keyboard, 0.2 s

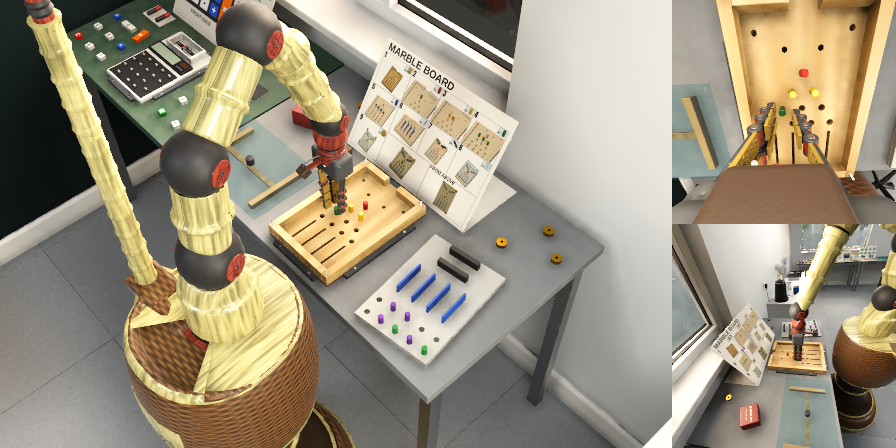R -75 1442 1260, 0 100 0, 65 0 -76, 25. Camera 1499, -4 77 64, 100 5 0

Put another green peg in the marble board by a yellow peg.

> d7 r16 s18 q1
